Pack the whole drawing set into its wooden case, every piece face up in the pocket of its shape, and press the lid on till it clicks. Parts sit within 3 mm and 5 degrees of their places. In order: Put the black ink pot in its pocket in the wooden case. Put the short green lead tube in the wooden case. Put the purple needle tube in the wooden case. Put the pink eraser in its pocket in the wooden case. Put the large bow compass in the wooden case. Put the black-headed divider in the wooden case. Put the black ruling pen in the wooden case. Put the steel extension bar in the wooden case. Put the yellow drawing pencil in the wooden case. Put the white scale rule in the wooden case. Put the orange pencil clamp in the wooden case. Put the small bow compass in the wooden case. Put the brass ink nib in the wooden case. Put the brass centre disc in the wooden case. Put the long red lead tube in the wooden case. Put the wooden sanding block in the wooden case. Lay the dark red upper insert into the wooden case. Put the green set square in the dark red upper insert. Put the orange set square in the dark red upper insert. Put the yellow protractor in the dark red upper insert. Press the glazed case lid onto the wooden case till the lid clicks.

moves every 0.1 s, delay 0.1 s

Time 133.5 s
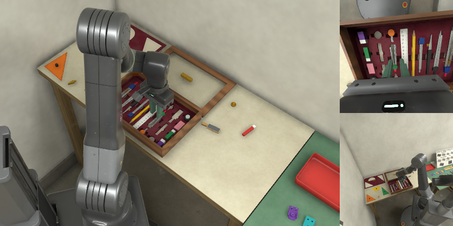C553 R491780462496600496424500565019e467649415

R462486520501505499500
R453488524501506500500
R448490526501507500500
R447491528501508499500
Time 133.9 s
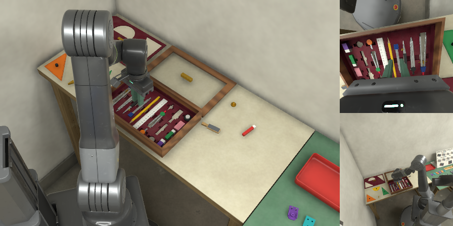C553 R473775472497600497430500571019e459647413

R447493528501507499505
R447496528501507500500
R447499528501507500500
R447503528501507500500
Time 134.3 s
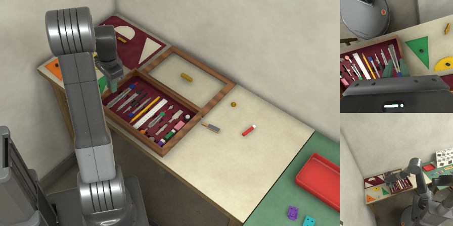C553 R449772485499600498438501579023e449650417

R447507528501507500500
R448510528501507500500
R449512527501507500500
R456514523501506500500
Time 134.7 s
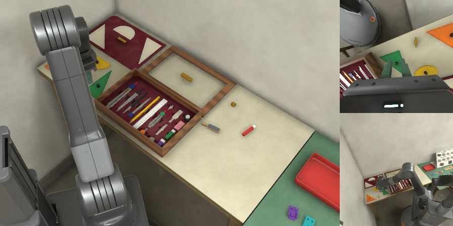C553 R425776497500600499447501585024e437656426

R464514518501505500500
R476512513501504500500
R486510508
R495507503
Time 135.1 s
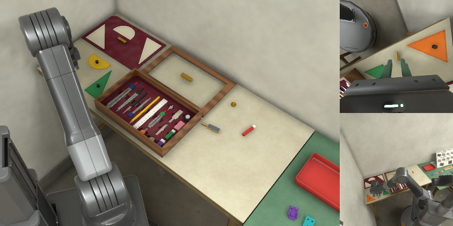C553 R411782505501600500453501588024e427664434

R500504500
R501501500
hold
R501500499
hold
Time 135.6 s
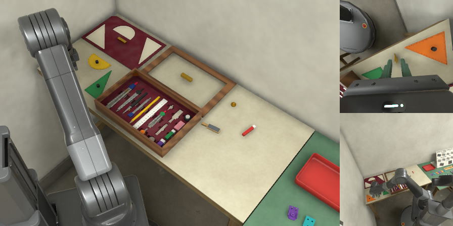C553 R410784505500600500453500588024e426666435

R501500499500501500500
R501505499500503500500
R500510499500505500500
R500511499500504500500
R501508499
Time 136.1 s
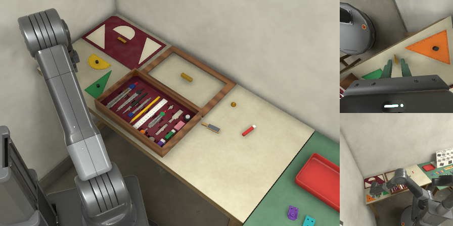C553 R410786505500600500457500590024e426667436

hold
hold
R501500499500500500476
hold
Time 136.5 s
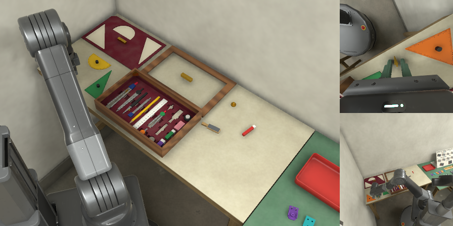C553 R410788505500600500458500591024e425668437

hold
hold
hold
hold
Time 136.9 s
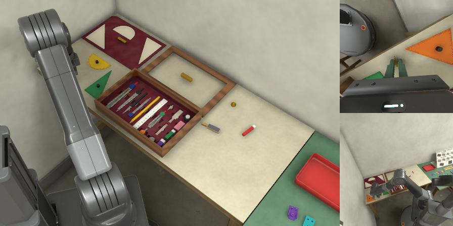C553 R410788505501600500458500591010e425668437

R501499500
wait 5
R502499499
hold
hold
hold
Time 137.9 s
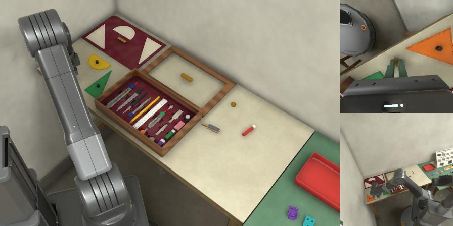C553 R411788505501600500458500591010e425668437

R506490498
R513481496
R524478492501498500500
R534478489501497499500
R545479486501497499500
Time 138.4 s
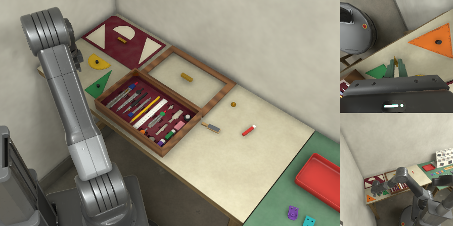C553 R416782503501600500457500590010e429663433

R552481483501496499500
R555484482501496498500
R556487482500496498500
R556492482500495498500
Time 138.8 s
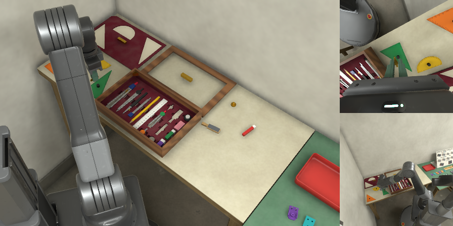C553 R438774496502600503452499588010e441655425

R556496482501495498500
R556501482501496498500
R556504481501496499500
R556506482501496499500
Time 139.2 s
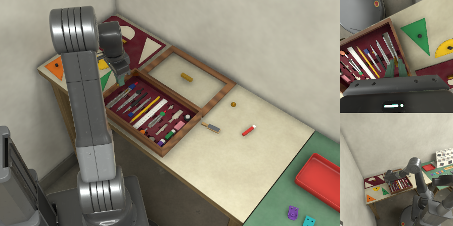C553 R462772489504600504446499584010e452650419

R556508482501496498500
R555509482501495498500
R554510482501495498500
R547511484501497498500
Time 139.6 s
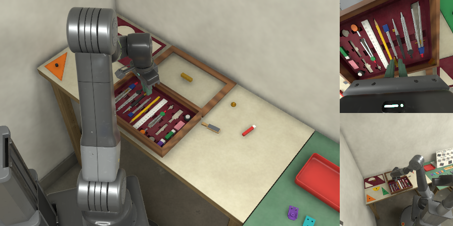C553 R487775481505600506440498580010e462649418

R538511488501498499500
R526510492501498499500
R515509495
R506508497
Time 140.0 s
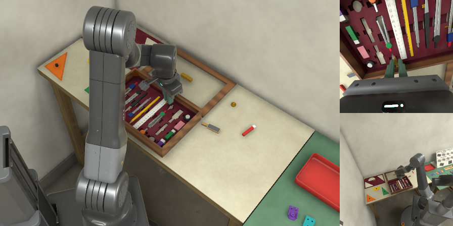C553 R504780475506600507437498578010e470651419

R502507499
R500505499
R500502499
hold
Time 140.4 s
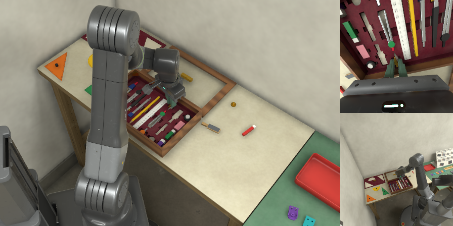C553 R506784474507600507437498577010e472652422

hold
hold
hold
R499499499
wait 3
R499501499500499500500
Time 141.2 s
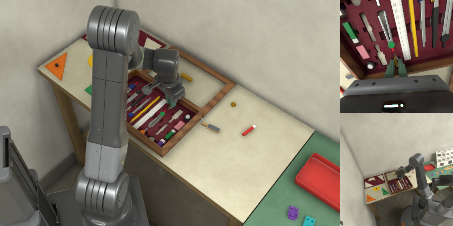C553 R505784474507599507437498578010e472652422

R498503499
R499503499500499500500
R499502498
R499501498
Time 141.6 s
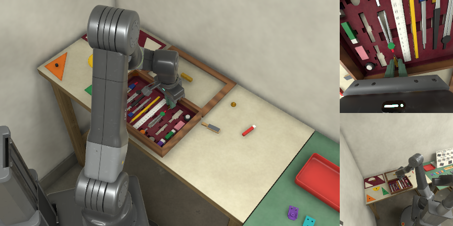C553 R505785474507600507436499577010e472653422

R499501498500500501500
R499503498496500504500
R499503499493500506500
R500502500494500505500
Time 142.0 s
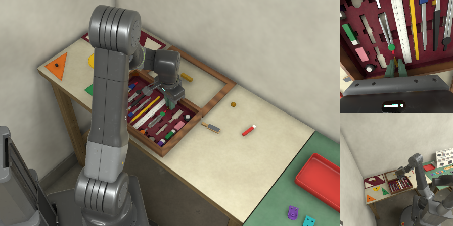C553 R504786474503600504436499577010e472653424

R500500499498500502500
hold
hold
hold
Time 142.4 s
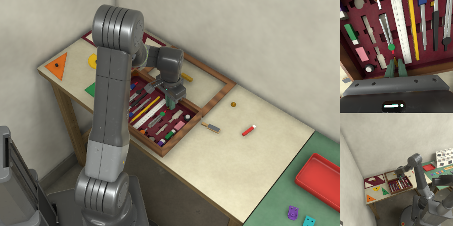C553 R504786474500600500436500577010e474655425

hold
R500500499
R500501499
hold
hold
R500501499500500500510
R500501499500500500505
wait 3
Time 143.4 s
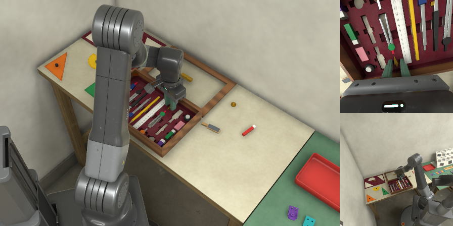C553 R504786474500600500436500577020e474655426

hold
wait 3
R500491499
R501480499500501500500
R504473499500503500500
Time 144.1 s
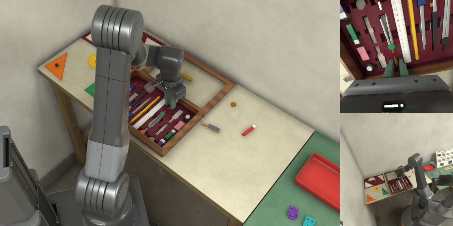C553 R505784474500600500436500577015e473654425

R508474499500505500500
R516479501500510500500
R524486502500516500505
R532493502499523500500
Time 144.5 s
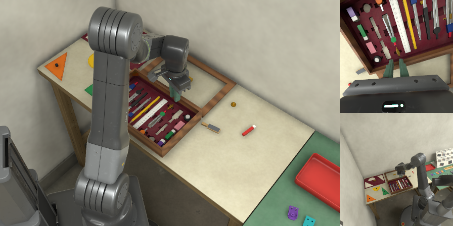C553 R510774474500600500446500584015e473651418

R540498502500528500500
R547502503500533499500
R552504504500536499500
R554507504500537500500
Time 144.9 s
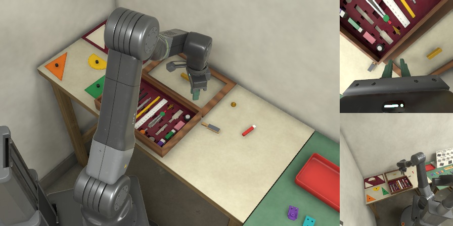C553 R529773476500600500489500599020e482654421

R554509503500537500500
R549509503500534499500
R543509503500530499500
R534509502500525499500
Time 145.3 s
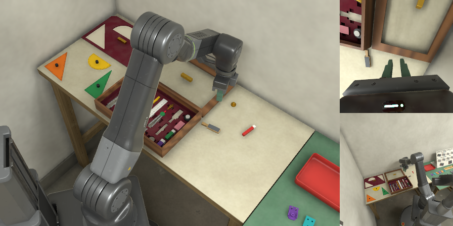C553 R552777477499600500541500591020e496662427

R526509501500519499500
R517508501500512499500
R510506500500507499500
R504504500
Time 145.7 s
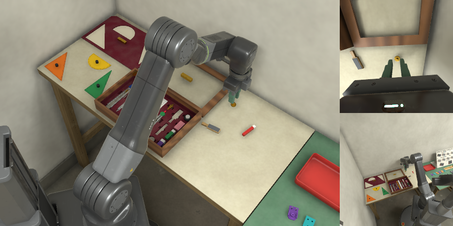C553 R562782478500600499563501577020e504669430

R501502500501501500500
hold
hold
hold
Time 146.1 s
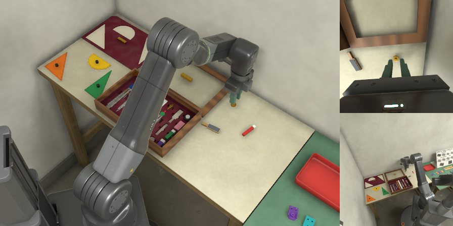C553 R563783479500600500565500576020e505670431

hold
hold
R498498499
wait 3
R499506499
R499512499
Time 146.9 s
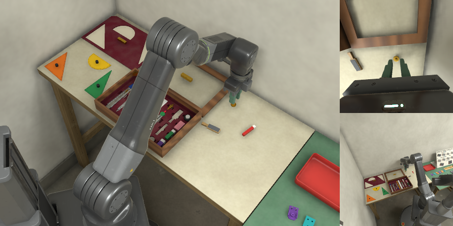C553 R563782479500600500565500576020e504669431

R499512499
R500507499
R500503499
hold
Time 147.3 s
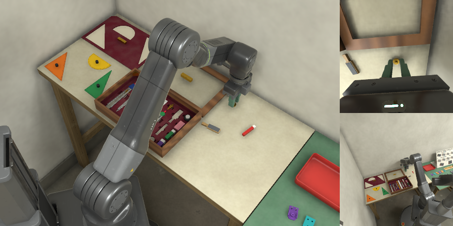C553 R562787479500600500565500576020e506672432

hold
R499499499500500500480
hold
hold
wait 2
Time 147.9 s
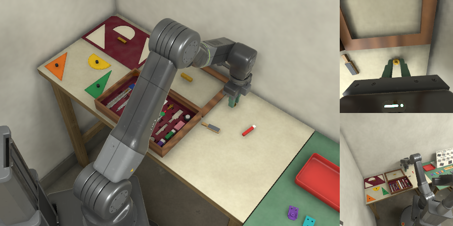C553 R562788479500600500565500576012e506672432

hold
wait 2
R495490496500503500500
R489481493500506499500
R479475488499512499500
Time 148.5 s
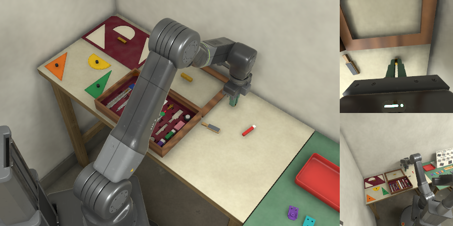C553 R562786478500600500566500575006e505671432

R470475483499518499500
R461476478499524499500
R454478474498528499500
R451482472498529500500
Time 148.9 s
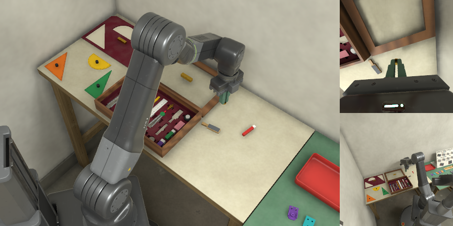C553 R549776471502600499584499555006e494659423

R450487472498530500500
R450493472498531500500
R450498472498530500500
R450503472498530501500
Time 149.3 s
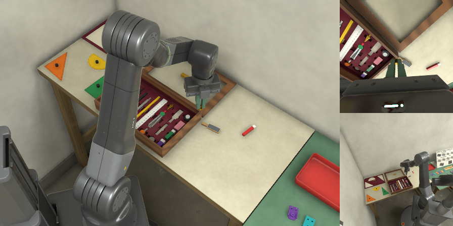C553 R527770460501600496599499512006e480649412

R450506472498531501500
R450509472498530501500
R451511473498529501500
R458512477498526501500
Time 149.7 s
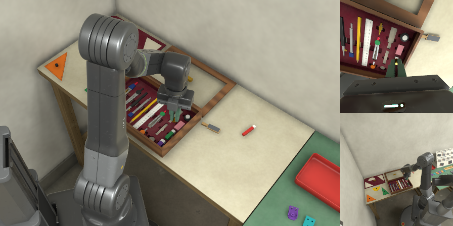C553 R505773448498600493594499466006e470644403

R466513481499521502500
R476513487500514501500
R486512492500509501500
R494511496
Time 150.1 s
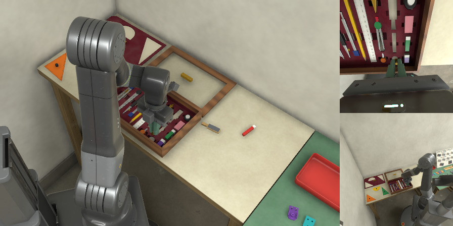C553 R490779439495600492579500438006e465643401

R498510499
R500507500500500500500
R500503499
R500501499
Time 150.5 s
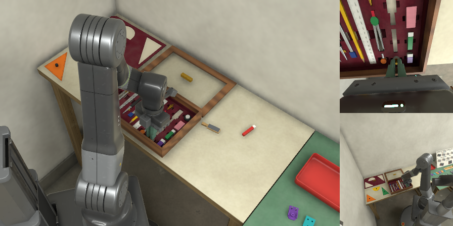C553 R488783439494599492576500435006e466644405

hold
hold
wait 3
R501500500
hold
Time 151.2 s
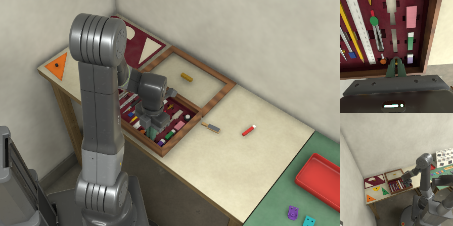C553 R488783439494600492576500435006e466644405

R501500499
hold
hold
R500501500
R500502500
